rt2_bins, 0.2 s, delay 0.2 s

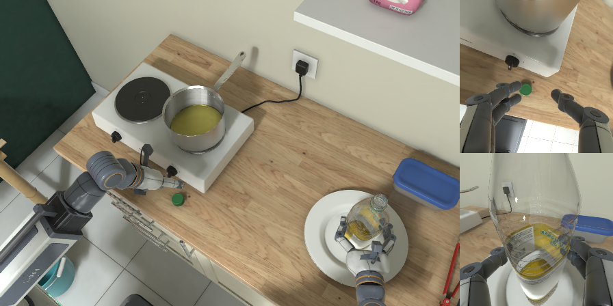R 736 -452 124, 85 42 -31, 44 -90 -1, 73, tips 0 -46 145, 12 43 146, -12 46 146. L 559 25 123, 45 -13 -89, 27 -93 27, 46, tips 0 32 145, 12 -31 146, -12 -32 147. Camera 307 -434 1067, 38 34 -86, 57 -82 -7

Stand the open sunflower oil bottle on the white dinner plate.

0 128 128 128 128 128 128 100 128 116 129 128 139 129 128 139 129 128 128 128 128 128 128 161 128 128 128 128 128 128 128 128 128
